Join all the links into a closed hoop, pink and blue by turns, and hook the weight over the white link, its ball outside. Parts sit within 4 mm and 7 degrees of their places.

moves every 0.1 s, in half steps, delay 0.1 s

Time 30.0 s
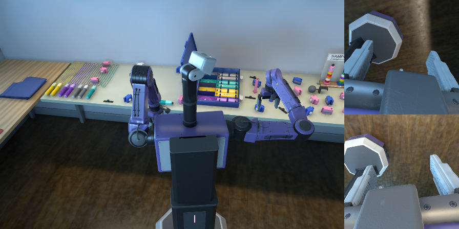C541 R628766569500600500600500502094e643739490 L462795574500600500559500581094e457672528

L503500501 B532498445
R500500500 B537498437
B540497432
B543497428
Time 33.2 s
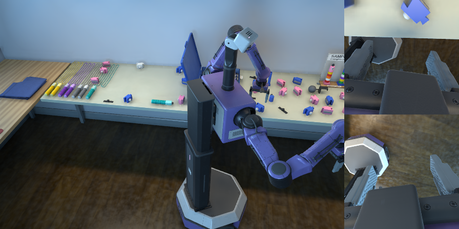C541 R664766458500600500524500403094e588739425 L632795621500600500592500461094e585672614

B499499420
B500499423
B499499428
B499499434
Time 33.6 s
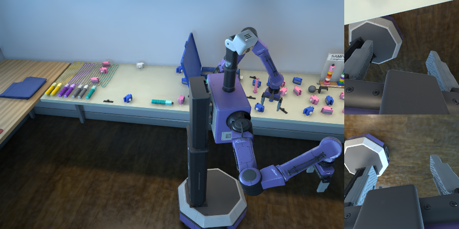C541 R639766434500600500502500400094e558739419 L646795600500600500581500441094e598672605

B499499442
B499499451
R501500502 L499500503 B499499463
R503500503 B499499474
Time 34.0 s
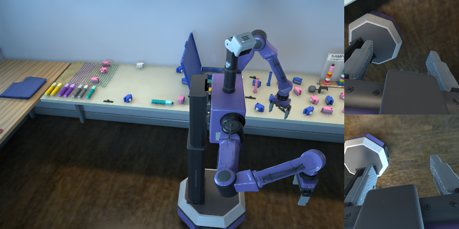C541 R619767421500600500485500401094e538739420 L652795584500600500570500429094e605672597

B499499486
R503498503 L500500504
hold
hold
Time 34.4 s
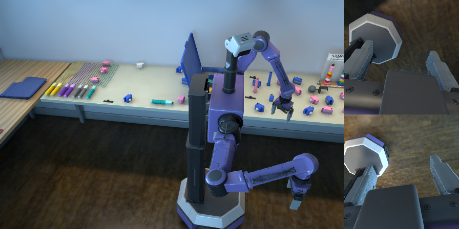C541 R614766419500600500482500402094e535739420 L653795581500600500568500426094e606672596

hold
hold
L523506504500500500489 B500500500
L551514510
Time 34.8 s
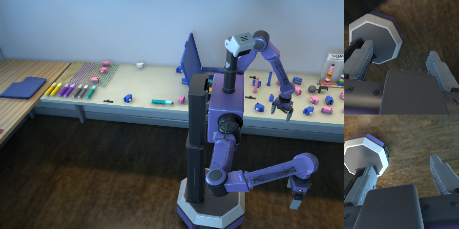C541 R614766419500600500482500402094e535739420 L653795581500600500568500426091e607672596

L586526515
L611534518
L623536522
L625536521
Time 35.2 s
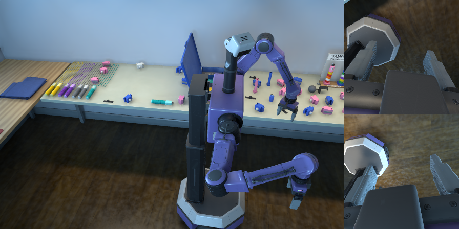C541 R614766419500600500482500402094e535739420 L666799583499600500568500426083e619679596

L610532521
L587526517
L554516511
hold
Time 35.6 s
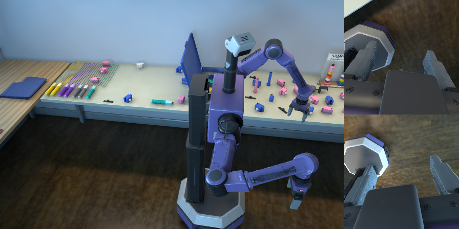C541 R614766419500600500482500402094e535739420 L684804586499600500568500426083e629687598

hold
hold
hold
hold
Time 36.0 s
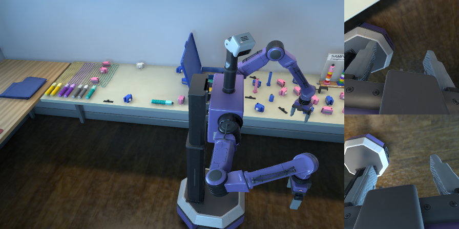C541 R614766419500600500482500402094e535739420 L686805586500600500568500426083e630688598

B499500500
B495500500
B489500500
L498498501 B483500498
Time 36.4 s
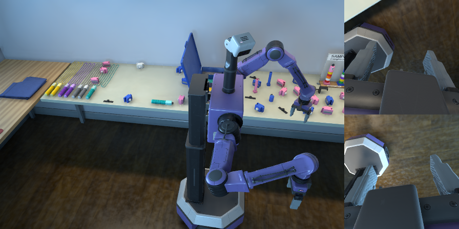C541 R613767420500600500483500402094e534739420 L684805588500600500568500427083e628688599

B478500496
B472500495
B467500495
B461501494
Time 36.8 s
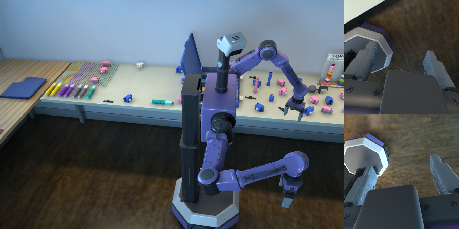C541 R603767422500600500483500401094e523739422 L672805590500600500568500427083e616688601

B457501494
B452501495
B447501497
B443501497
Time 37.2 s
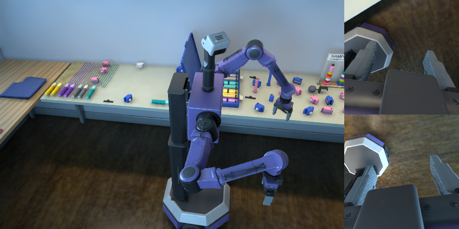C541 R582766425500600500482500402094e502739426 L653805593500600500568500427083e597688604

B440501498
B436501499
B433501500
B430501500
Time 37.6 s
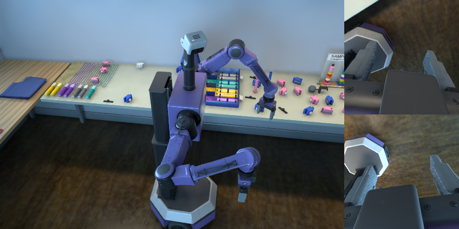C541 R555766430500600500482500402094e476739431 L627805597500600500568500426083e571688608

B428501501
B426501501
B425501502
B424501502
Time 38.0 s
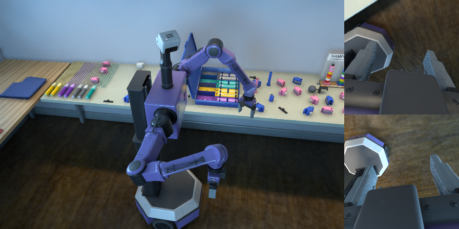C541 R524766435500600500481500402094e445739436 L596805602500600500567500426083e541688614

B424500502
B424500502
B424500501
B424500500
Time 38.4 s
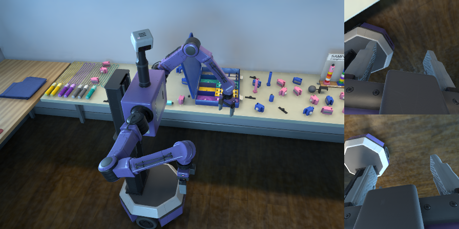C541 R493766441500600500482500402094e413739442 L565805609500600500568500426083e509688620

B426500500
B428500500
B430500500
B432500500
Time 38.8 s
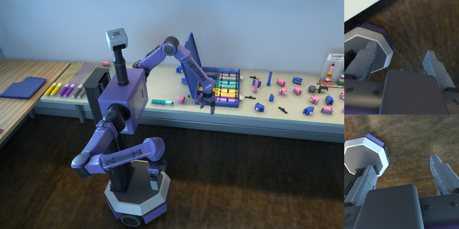C541 R463766447500600500482500402094e383739448 L534805614500600500568500426083e479688626

B435500500
B439500500
B443500500
B446500500
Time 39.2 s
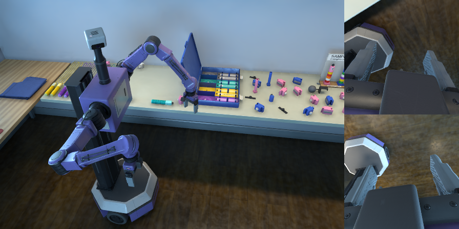C541 R437766452500600500482500402094e357739453 L508804619500600500568500426083e453688630

B450500500
B455500500
B461500500
B466500500
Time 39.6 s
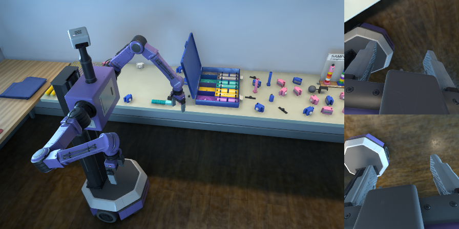C541 R417766455500600500482500402094e338739456 L489804623500600500568500426083e434688634

B471500500
B476500500
B481500500
B487500500
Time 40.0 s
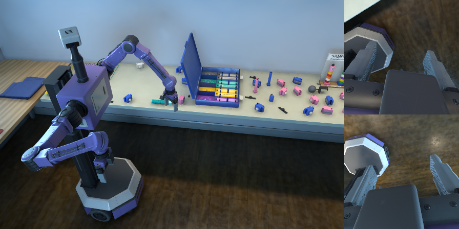C541 R407766457500600500482500402094e328739458 L479804625500600500568500426083e423688636

B493500500
hold
hold
hold
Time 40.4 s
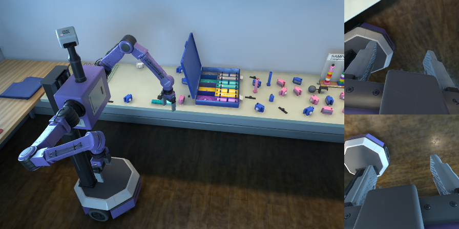C541 R406766458500600500482500402094e326739459 L477805625500600500568500426083e422688636

hold
hold
L487500533500494500500
L474500569500486500500
